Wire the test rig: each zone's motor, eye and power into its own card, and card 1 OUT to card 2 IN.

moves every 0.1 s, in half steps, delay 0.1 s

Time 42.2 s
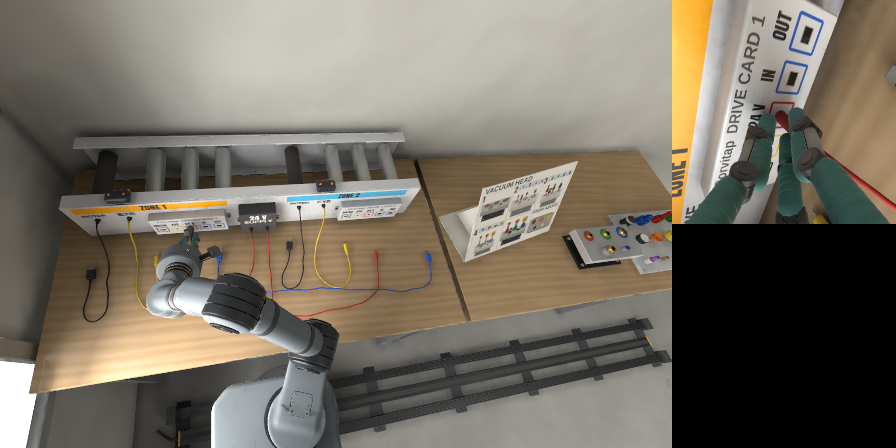C561 R427735353486559580590540486015e477650284

R501500497500502500510
R501500497500502500509
hold
hold
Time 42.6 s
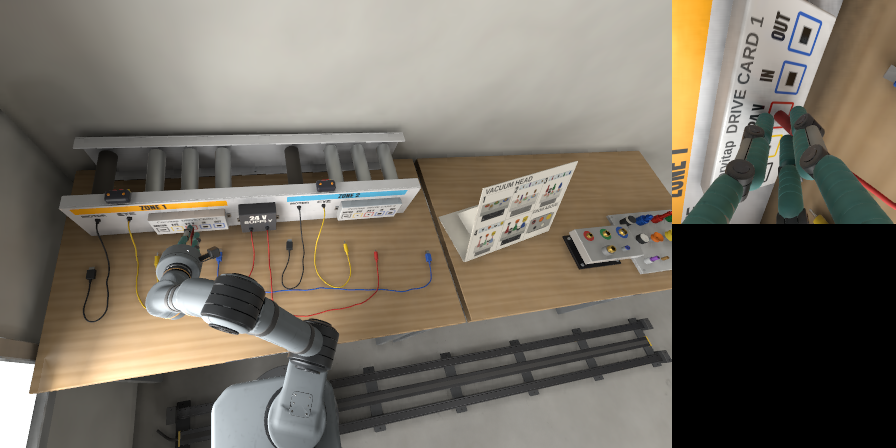C561 R427735353487559580590540485025e477650284

R501496493
R502486481
R497478463
R492470444
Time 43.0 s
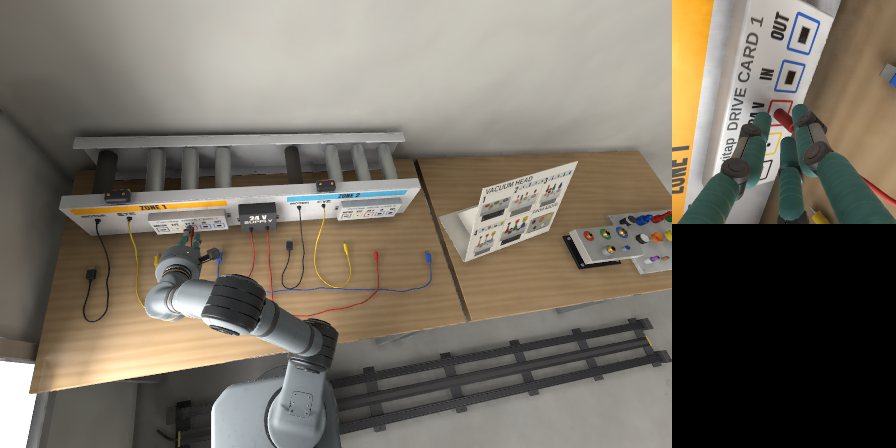C561 R427733350487559580590540485024e478648281

R472476431
R447490426
R427506429500500500500
R417518436500498500500
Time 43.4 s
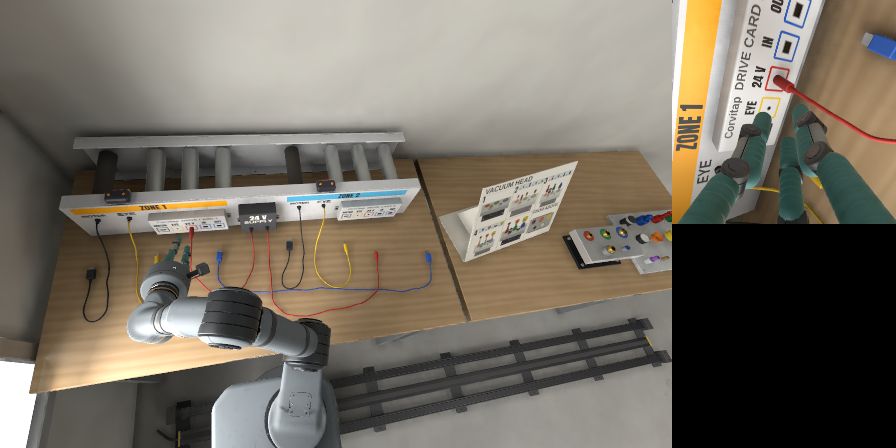C561 R420729336486559580590540486025e472647274

R423528444
R437534451
R457534459e458530478
R479530472498498501500
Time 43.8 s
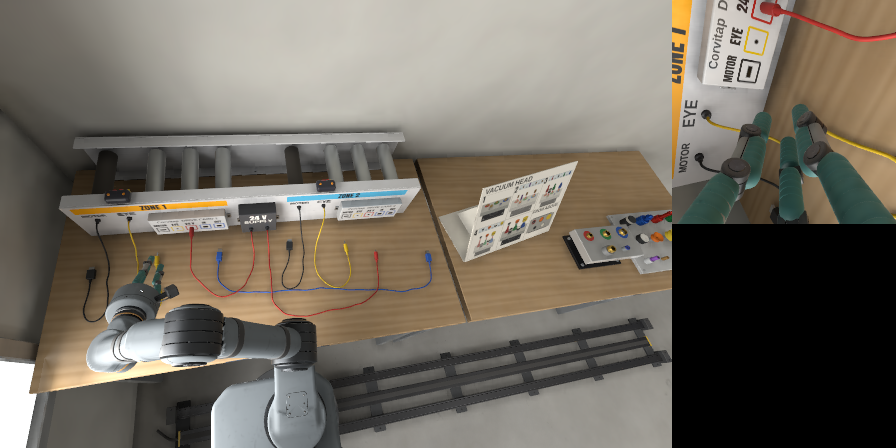C561 R404736324486558580590540486025e458654268

R497520486
R502508495
R499502498
hold
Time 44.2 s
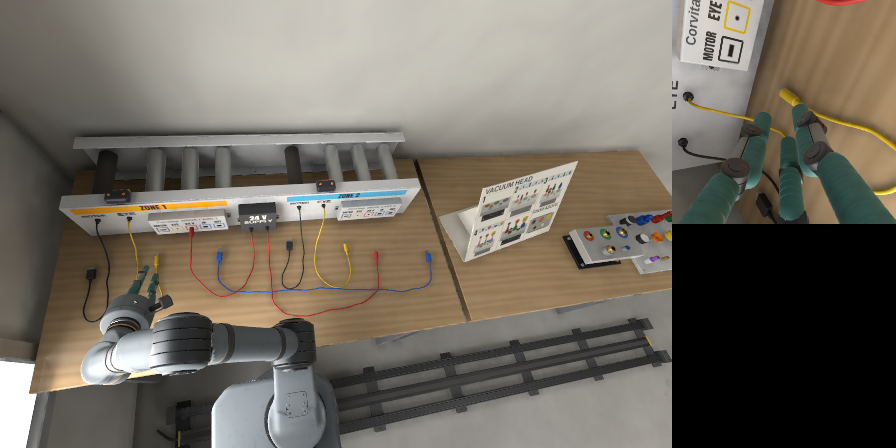C561 R403739321485559579590540487024e457655267

hold
R499506516
R498514532
R499522547
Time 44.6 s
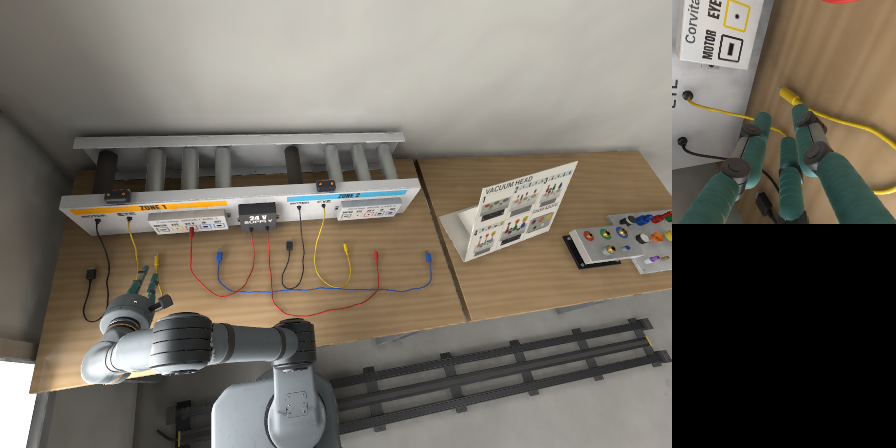C561 R403740323485559579590540487025e457656269

R501526551
R498528541
R498530528
R499524516
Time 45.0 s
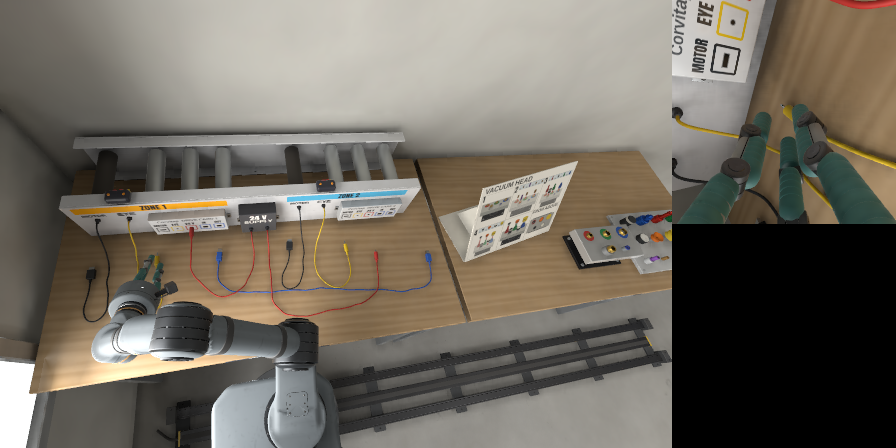C561 R403746332486559579590540486024e454660274

R501518506
R501510502
hold
hold
